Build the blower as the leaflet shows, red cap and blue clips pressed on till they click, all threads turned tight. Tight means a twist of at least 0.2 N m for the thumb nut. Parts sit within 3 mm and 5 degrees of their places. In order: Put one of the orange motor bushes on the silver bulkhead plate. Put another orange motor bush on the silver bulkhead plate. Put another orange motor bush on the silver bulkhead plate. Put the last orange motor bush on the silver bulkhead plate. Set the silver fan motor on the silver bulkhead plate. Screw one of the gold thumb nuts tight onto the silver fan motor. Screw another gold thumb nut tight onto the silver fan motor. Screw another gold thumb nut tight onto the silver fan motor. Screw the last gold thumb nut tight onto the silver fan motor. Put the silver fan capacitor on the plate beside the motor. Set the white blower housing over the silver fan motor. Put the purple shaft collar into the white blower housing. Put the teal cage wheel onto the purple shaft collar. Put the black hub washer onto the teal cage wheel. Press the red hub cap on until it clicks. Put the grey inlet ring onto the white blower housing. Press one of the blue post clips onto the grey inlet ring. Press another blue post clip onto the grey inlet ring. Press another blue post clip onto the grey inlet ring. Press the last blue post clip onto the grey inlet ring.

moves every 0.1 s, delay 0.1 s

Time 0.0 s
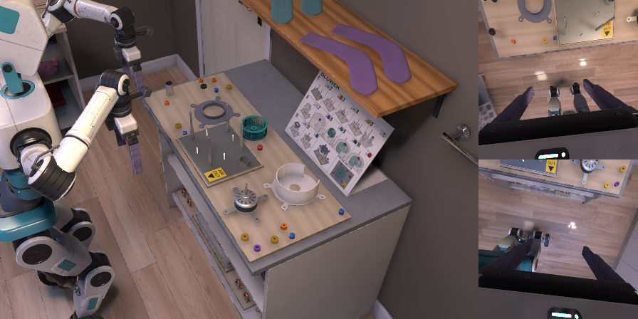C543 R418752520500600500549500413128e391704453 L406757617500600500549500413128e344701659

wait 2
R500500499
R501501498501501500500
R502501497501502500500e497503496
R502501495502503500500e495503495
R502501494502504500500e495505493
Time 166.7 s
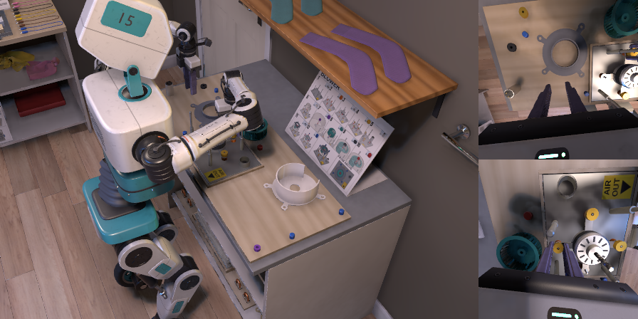C543 R494820624500600500401500489024e505734552 L450799671500600500552500414037e377729689

R501500500500554500500
R501500500500553500500
R501500500500553500500
R501500500500553500500
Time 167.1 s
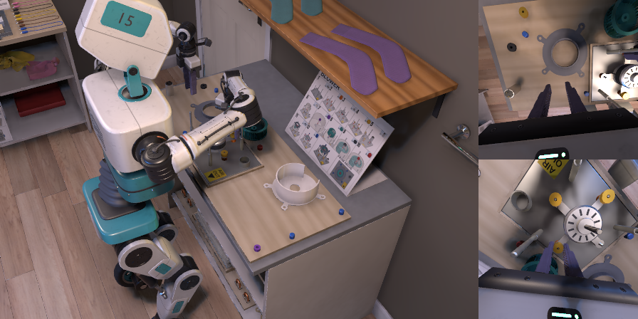C543 R494820624500600500423500564024e504731553 L450799671500600500552500414037e377729689

R501500500500553500500
R501500500500553500500
R501500500500553500500
R501500500500553500500
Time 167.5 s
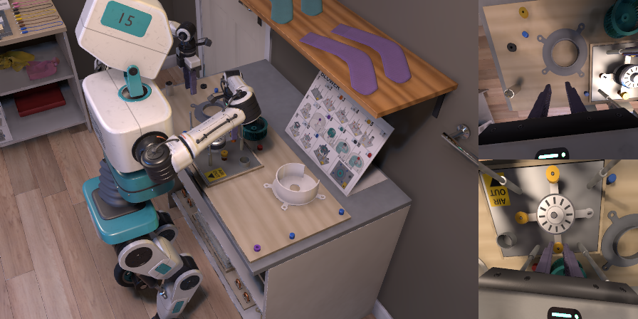C543 R494820624500600500493500600024e503729554 L450799671500600500552500414037e377729689

R501500500500554500500
R501500500500554500500e495489502
R501500500500553500500
R501500500500545500500
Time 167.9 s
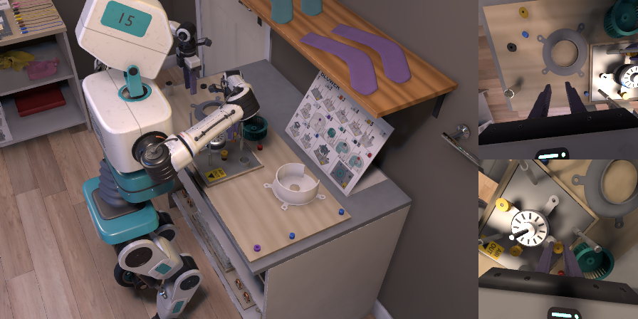C543 R494820624500600500567500574024e501725555 L450799671500600500552500414037e377729689

R501500500500524500500
R501500500500507500500
hold
hold
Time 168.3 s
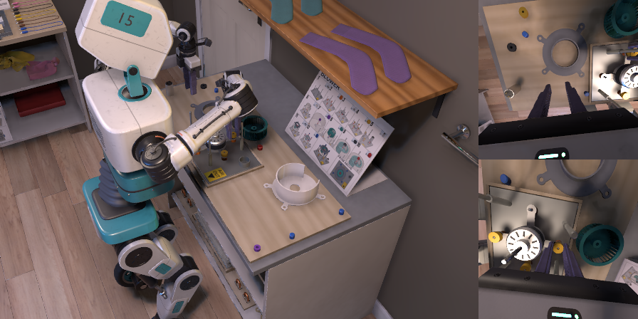C543 R494820624500600500587500549024e500724555 L450799671500600500552500414037e377729689

R501499500500499500512
hold
hold
hold
R499500500
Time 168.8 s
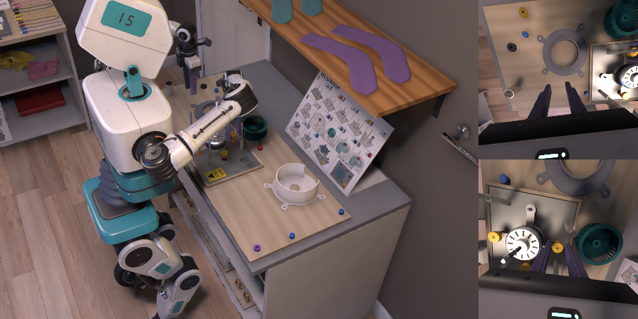C543 R494819624500600500587500549036e501723555 L450799671500600500551500414037e377729689

hold
R499501500500491500500
R499501500500470500500
R500500499500452500500
R500500500500445500500
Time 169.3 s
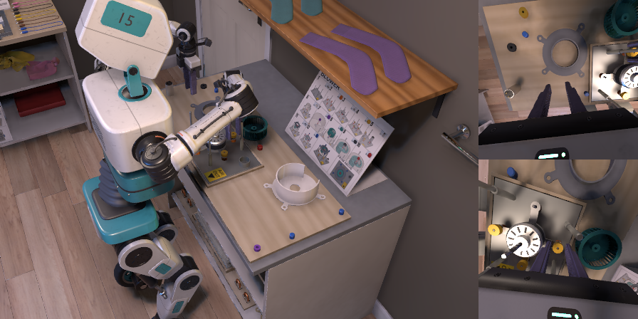C543 R494820624500600500568500573036e502726554 L450799671500600500552500414037e377729689

R500500500500444500500
R500500500500444500500
R500500500500444500500
R500501500500444500500
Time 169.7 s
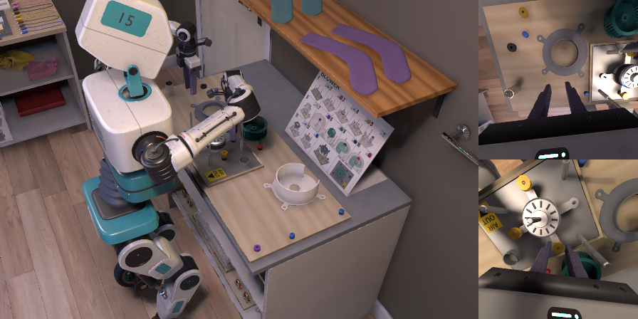C543 R494819624500600499491501600036e503729553 L450799671500600500552500414037e377729689

R500500500501444500500
R500500500500444500500
R500500500500444500500
R500500500500445500500
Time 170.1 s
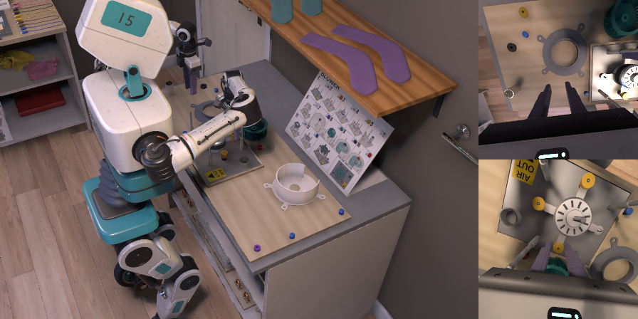C543 R494820624500600500419500559036e505733553 L450799671500600500552500414037e377729689

R500500500500445500500
R500500500500444500500
R500500500500444500500
R500501500500444500500e501503499
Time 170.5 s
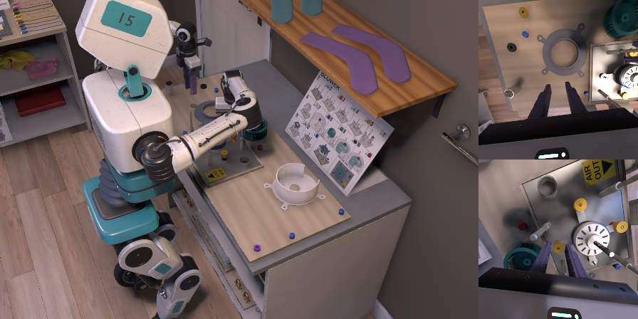C543 R494819624500600500402500479036e506735552 L450799671500600500552500414037e377729689

R500500500500444500500
R500500500500444500500
R500500500500444500500
R501500500500445500500
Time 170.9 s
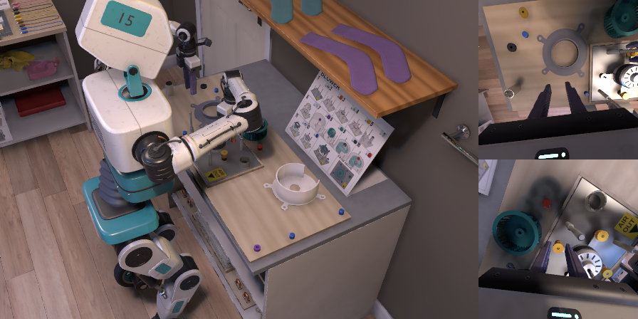C543 R494820624500600500451500413036e506737551 L450799671500600500552500414037e377729689

R500500500500445500500
R500500500500444500500
R500500500500444500500
R500500500500444500500
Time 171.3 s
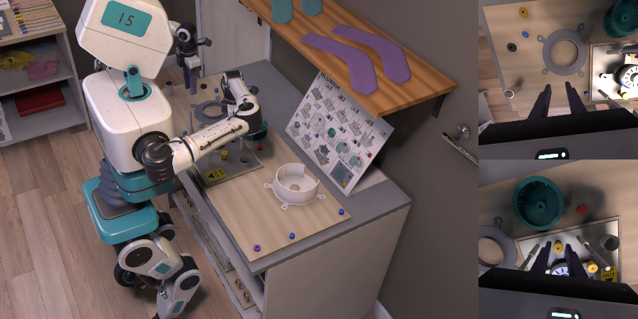C543 R494820624500600501533500406036e507739551 L450799671500600500552500414037e377729689

R500500500500444500500
R500500500500444499500
R500500500500453499500
R500500500500475500500
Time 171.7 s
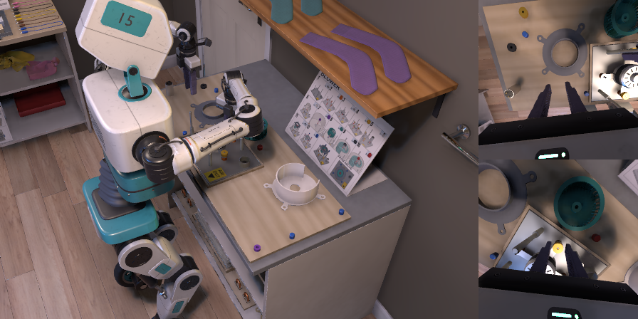C543 R494820624500600501592500461036e507740551 L450799671500600500552500414037e377729689

R500500500500493500500
hold
hold
R500500500500500500464
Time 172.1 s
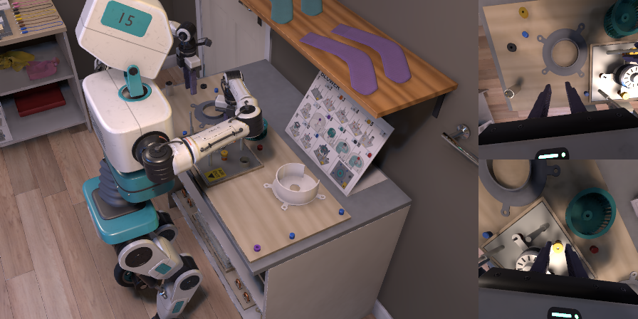C543 R494820624500600501596500474036e507741551 L450799671500600500552500414037e377729689

hold
hold
hold
hold
hold
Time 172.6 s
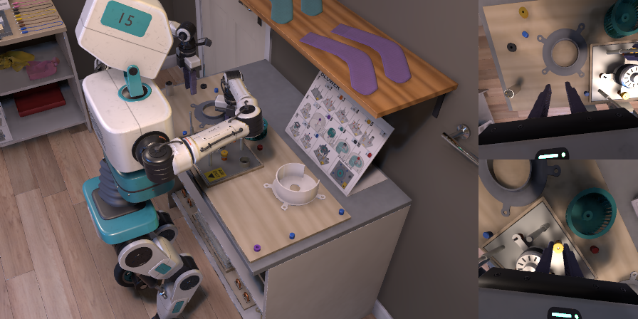C543 R494820624500600501596500474024e507741551 L450799671500600500552500414037e377729689

R501500500499508500500
R501500500499528500500e498494502
R501500500500545500500
R501500500500551500500
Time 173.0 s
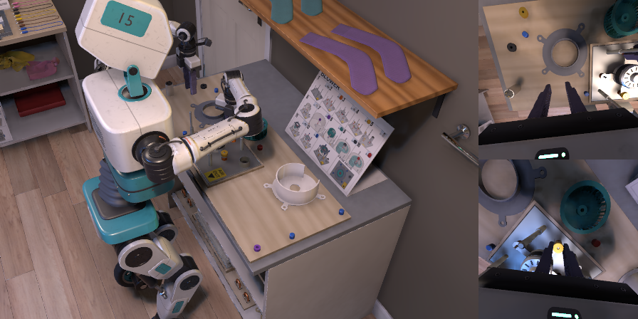C543 R494820624500600500585500448024e507740551 L450799671500600500552500414037e377729689

R501500500500552500500
R501500500500552500500
R501500500500552500500
R501500500500552500500
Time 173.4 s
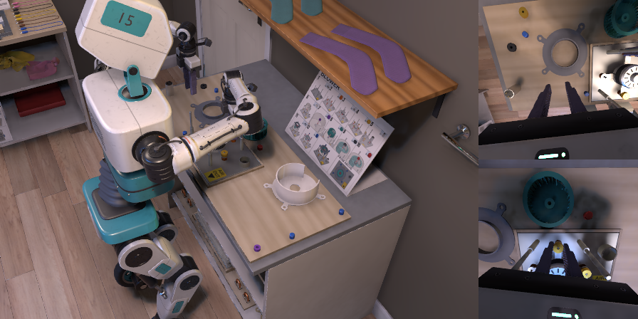C543 R494820624500600500514500401024e506738551 L450799671500600500552500414037e377729689

R501500500500552500500
R501500500500552500500
R501500500500552500500
R501500500500552500500
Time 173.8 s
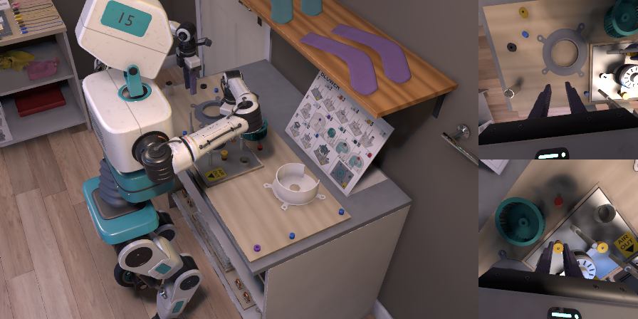C543 R494820624500600500440500420024e506737552 L450799671500600500552500414037e377729689

R501500500500552500500e498493502
R501500500500552500500
R501500500500552500500
R501500500500552500500
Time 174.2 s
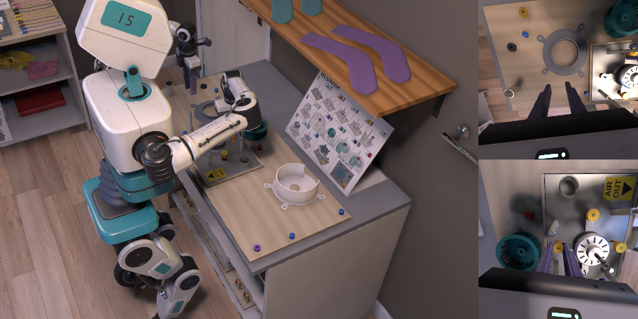C543 R494820624500600500403500476024e505735552 L450799671500600500552500414037e377729689

R501500500500552500500
R500500500500552500500
R500500500500551500500
R500500500500551500500
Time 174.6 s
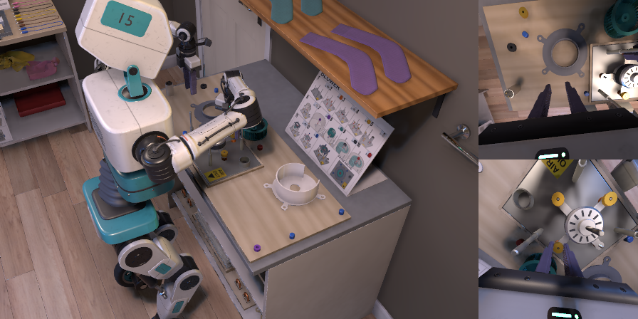C543 R494820624500600500420500560024e505732553 L450799671500600500552500414037e377729689

R500500500500552500500
R500500500500552500500e497491501
R500500500500552500500
R500500500500552500500
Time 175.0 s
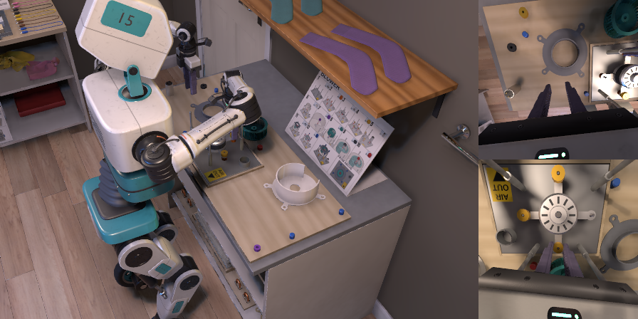C543 R494820624500600500486500599024e503729553 L450799671500600500552500414037e377729689

R500500500500552500500
R500500500500552500500
R500500500500546500500
R500500500500533500500
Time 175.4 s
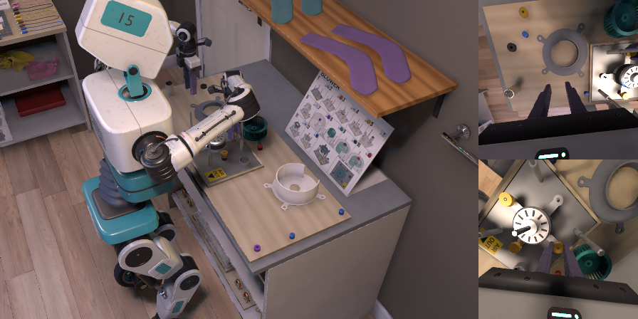C543 R494820624500600500557500582024e502727554 L450799671500600500552500414037e377729689

R500500500500522500500
R500500500500517500500
R500500500500517500500
R500500500500517500500
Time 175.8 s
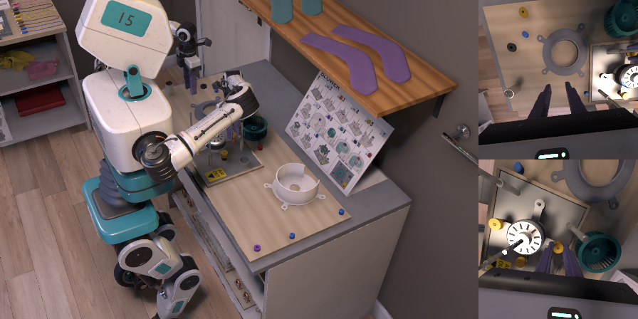C543 R494820624500600500577500564024e502726554 L450799671500600500552500414037e377729689

R500500500500514500500
R500500500500507500500
R500500500500502500500
hold
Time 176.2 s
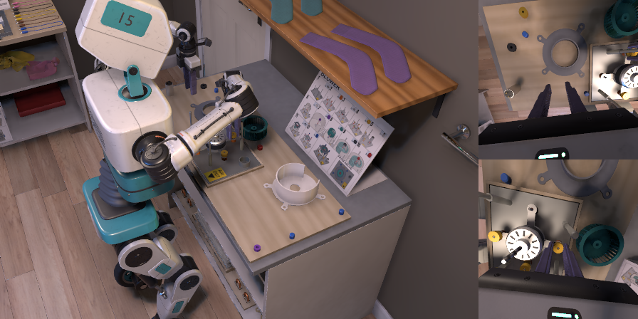C543 R494820624500600500587500550024e501725555 L450799671500600500552500414037e377729689

hold
R500500500500500500512
hold
hold
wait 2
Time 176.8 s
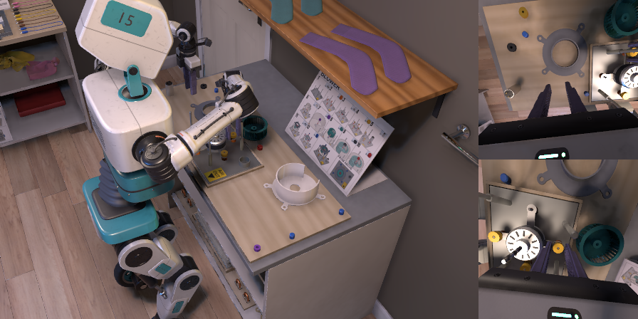C543 R494820624500600500587500550036e501725555 L450799671500600500552500414037e377729689

hold
R500500500500491500500
R500500500500469500500
R500500500500452500500
R501501500500446500500
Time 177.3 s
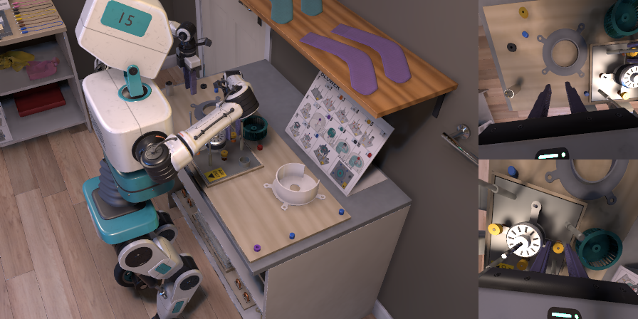C543 R494820624500600500567500574036e502727554 L450799671500600500552500414037e377729689

R500500500500444500500
R500500500500444500500
R500500500500444500500
R500500500500444500500
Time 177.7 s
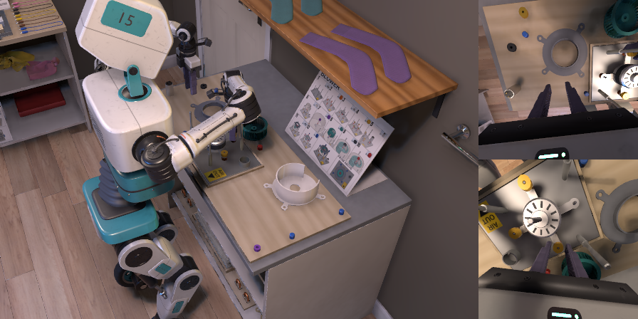C543 R494820624500600500501500600036e503729553 L450799671500600500552500414037e377729689

R500500500500444500500
R500500500501444500500e502502498
R500500500500445500500
R500500500500445500500
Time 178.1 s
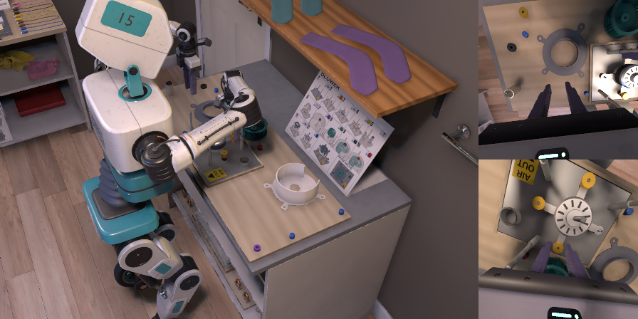C543 R494820624500600500419500558036e505732553 L450799671500600500552500414037e377729689

R500500500500444500500
R500501500500444500500
R500500500500444500500
R500500500500444500500
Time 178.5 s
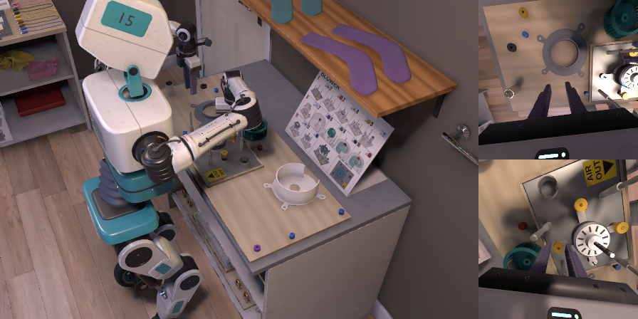C543 R494820624500600500402500478036e506735552 L450799671500600500552500414037e377729689

R500500500500444500500
R500500500500444500500
R501500500500445500500
R500500500500445500500
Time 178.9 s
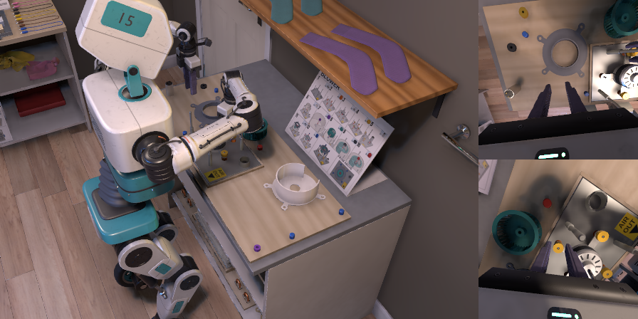C543 R494820624500600500452500412036e506737551 L450799671500600500552500414037e377729689

R500500500500444500500
R500500500500444500500
R500500500500444500500
R500500500500444500500
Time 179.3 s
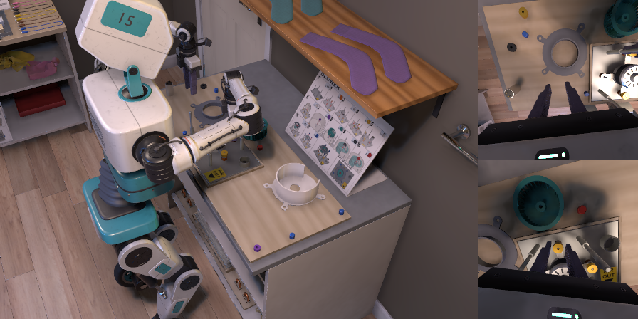C543 R494820624500600500533500406036e507739551 L450799671500600500552500414037e377729689

R500500500500444499500e499499502
R500500500500444499500
R499500500500453500500
R500500500500475500500
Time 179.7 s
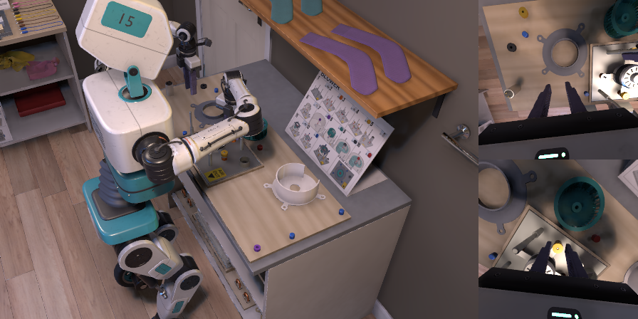C543 R494820624500600500588500453036e507739551 L450799671500600500552500414037e377730689

R501500500500493500500
R500500500
hold
R500500500500500500464
hold
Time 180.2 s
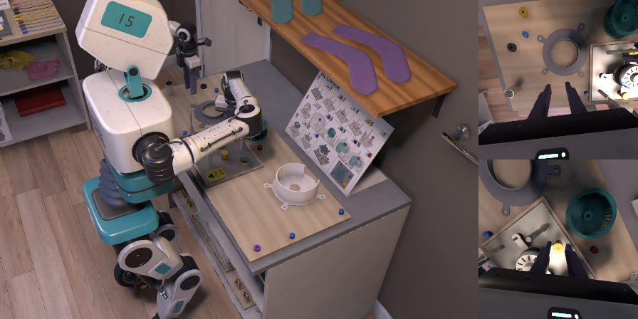C543 R494820624500600500597500474036e507740551 L450799671500600500552500414037e377730689

hold
hold
hold
hold
R501500500500508500500
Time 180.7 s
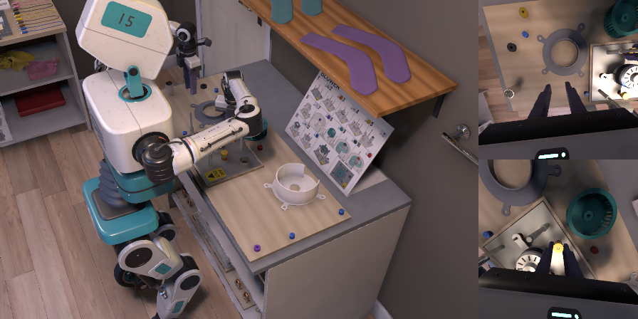C543 R494820624500600500597501474024e507740551 L450799671500600500552500414037e377730689

R501500500500528500500
R501500500500545500500
R501500500499552500500
R501500500499553500500
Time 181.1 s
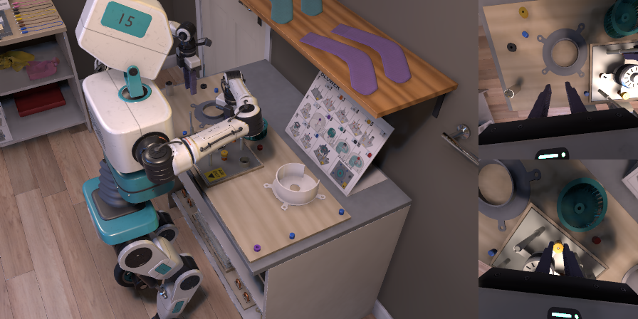C543 R494820624500600500574500433024e507739551 L450799671500600500552500414037e377730689

R501500500500552500500
R501500500500552500500
R501500500500552500500
R501500500500552500500
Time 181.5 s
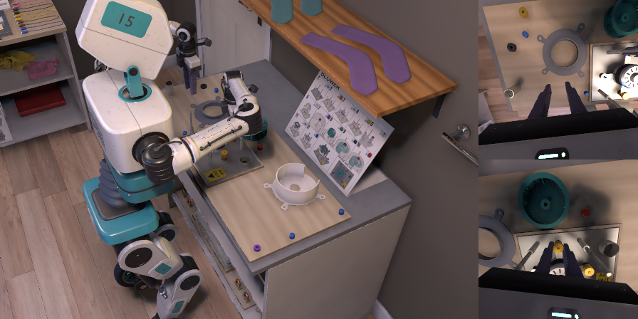C543 R494820624500600500505500400024e506738551 L450799671500600500552500414037e377730689

R501500500500552500500e498492503
R501500500500552500500
R501500500500552500500
R501500500500552500500
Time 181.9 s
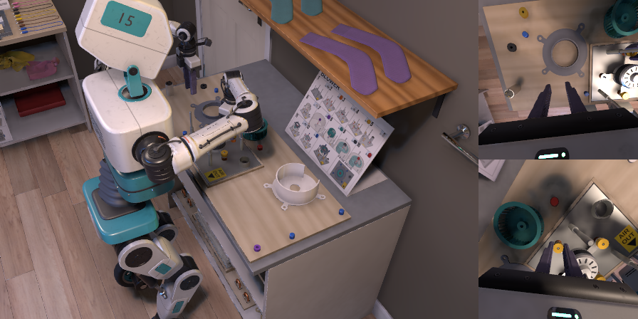C543 R494820624500600500440500420024e506736552 L450799671500600500552500414037e377729689

R501500500500552500500
R501500500500552500500
R501500500500552500500
R500500500500552500500
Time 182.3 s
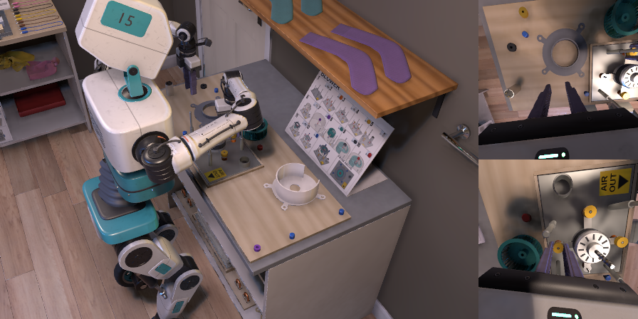C543 R494820624500600500400500495024e505734552 L450799671500600500552500414037e377729689

R500500500500552501500
R500500500500552501500
R500500500500552500500
R500500500500552500500
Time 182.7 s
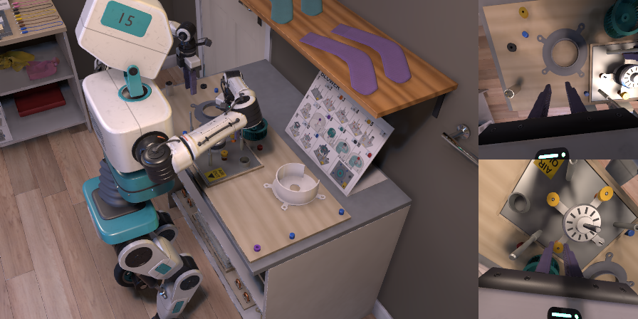C543 R494820624500600500426500568024e505732553 L450799671500600500552500414037e377729689

R500500500500552500500
R500500500500552500500e497491501
R500500500500552500500
R500500500500552500500
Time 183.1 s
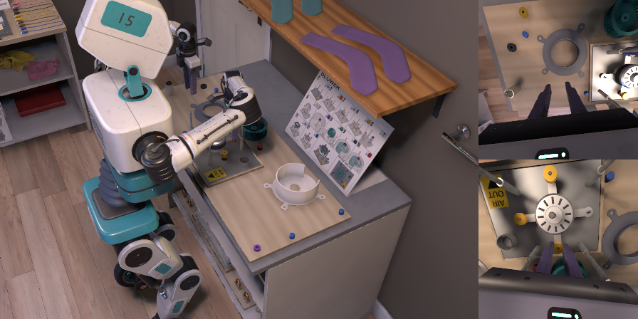C543 R494820624500600500496500600024e503729553 L450799671500600500552500414037e377729689

R500500500500552500500
R500500500500552500500
R500500500500552500500
R500500500500544500500
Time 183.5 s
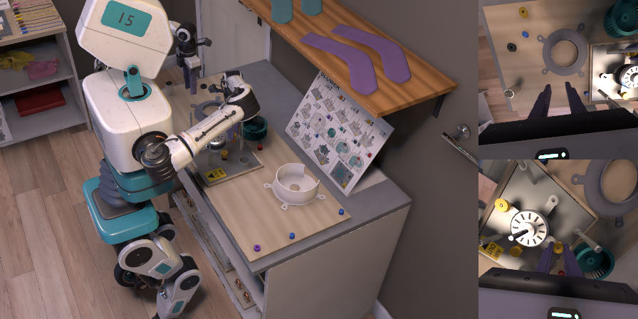C543 R494820624500600500568500573024e502726554 L450799671500600500552500414037e377729689

R500500500500524500500
hold
hold
R500500500500499500512
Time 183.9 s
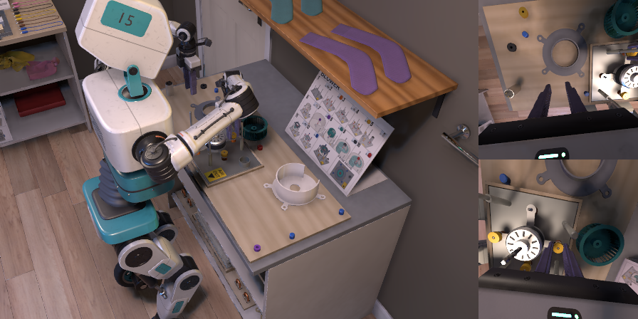C543 R494820624500600500587500549024e501725555 L450799671500600500552500414037e377729689

hold
hold
hold
R500500500500499500500
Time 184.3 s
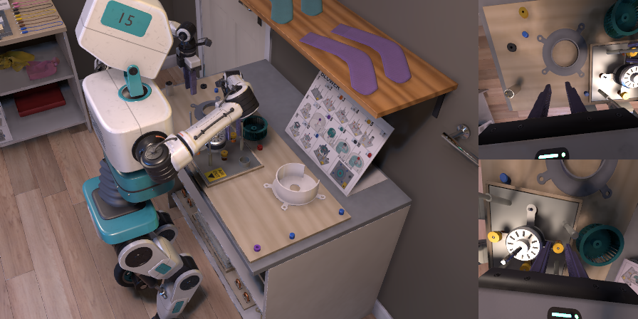C543 R494820624500600500587500550036e501725555 L450799671500600500552500414037e377729689

R500500500500481500500
R500500500500459500500
R500501500500447500500
R500500500500445500500
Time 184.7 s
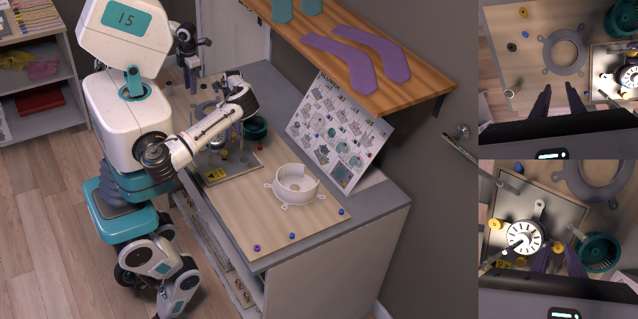C543 R494820624500600500560500580036e503728554 L450799671500600500552500414037e377729689

R501500500500444500500
R500500500500444500500
R500500500500444500500
R500500500500444500500
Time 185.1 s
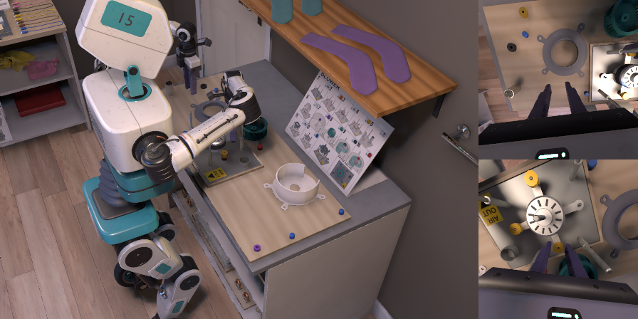C543 R494820624500600500480500598036e504731553 L450799671500600500552500414037e377729689

R500500500500444500500
R500500500500445500500e501503499
R500500500500444500500
R500500500500444500500
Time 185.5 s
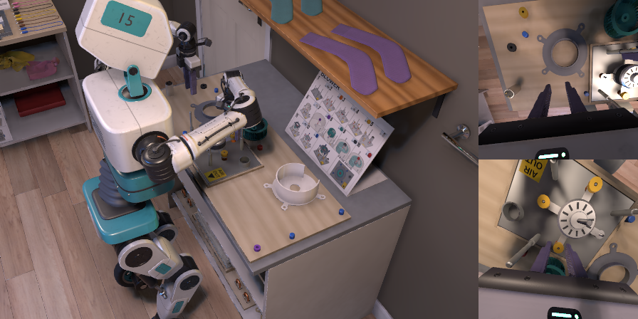C543 R494820624500600500414500550036e505733553 L450799671500600500552500414037e377729689

R500501500500444500500
R500500500500444500500
R500500500500444500500
R500500500500445500500
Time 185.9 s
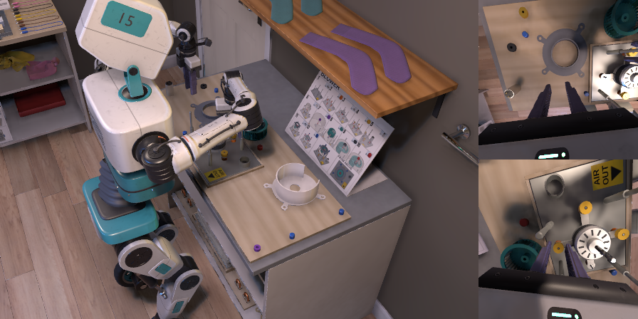C543 R494820624500600500405500468036e506736552 L450799671500600500552500414037e377729689

R500500500500445500500
R500500500500444500500
R500500500500444500500
R500500500500444500500
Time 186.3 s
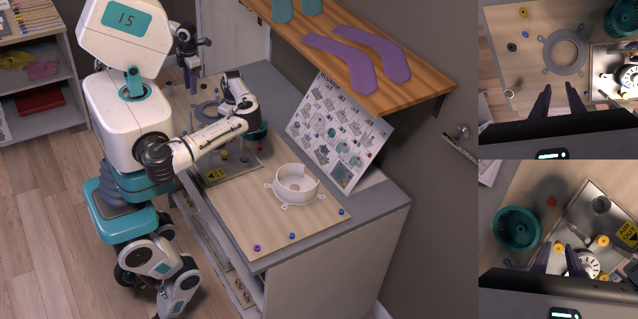C543 R494820624501600500451500413036e506738551 L450799671500600500552500414037e377729689

R500500500500444500500
R500500500499444500500
R500500500499444500500e499501501
R500500500500444500500
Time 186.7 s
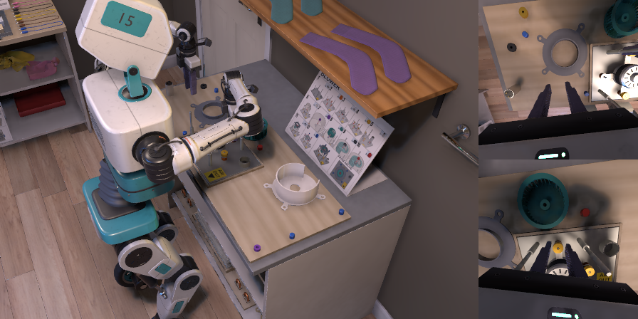C543 R494820624500600500543500410036e506739551 L450799671500600500552500414037e377729689

R500500500500445500500
R500500500500446500500
R500500501500463500500
R500500500500485500500
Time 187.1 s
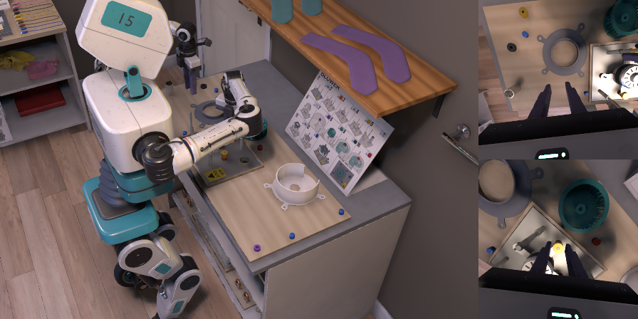C543 R494820624500600500592500461036e507740551 L450799671500600500552500414037e377729689

hold
hold
R500500500500501500464
hold
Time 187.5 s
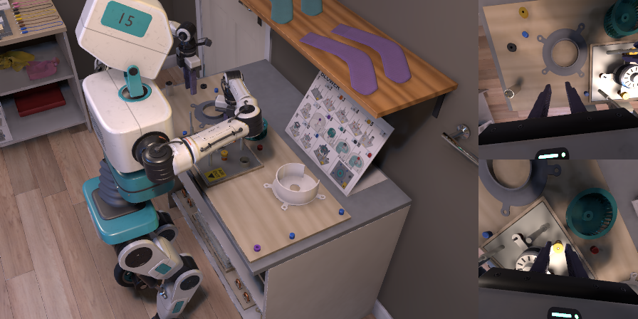C543 R494820624500600500597500474036e507741551 L450799671500600500552500414037e377729689

hold
hold
hold
hold
